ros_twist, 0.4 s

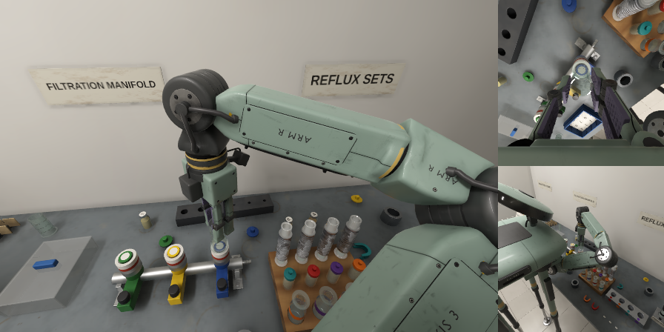R 507 37 1041, 0 0 -100, -76 -65 0, 31. Base. Camera 245 -7 1354, 83 -7 -55, -8 -100 0

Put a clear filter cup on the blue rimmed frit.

twist: {linear: {x: -0.002, y: 0.000, z: -0.012}, angular: {x: 0.00, y: 0.00, z: 0.00}}
gripper: {position: 0.026}
cmd_vel: {linear: {x: 0.000, y: 0.000}, angular: {z: 0.000}}
